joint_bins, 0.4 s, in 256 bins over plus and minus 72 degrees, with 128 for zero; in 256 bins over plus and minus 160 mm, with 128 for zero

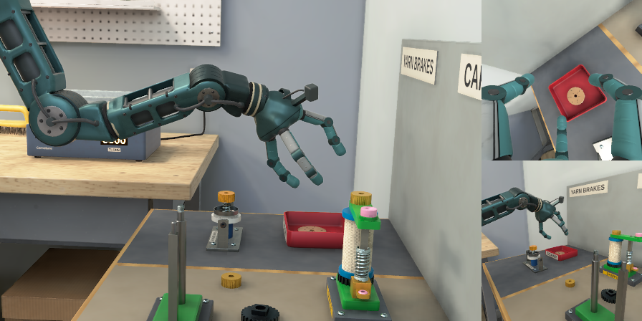R joints 24 18 92 26 -38 138, 633 -215 128, 57 -27 -78, -82 -11 -56, 99, tips 0 -58 153, 50 29 152, -50 29 152. Torso joints 736. Camera 105 -1197 365, 36 91 -20, 93 -36 3

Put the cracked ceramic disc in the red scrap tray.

132 120 131 178 141 72 172 128 128 128 128 128 128 128 128 128 128
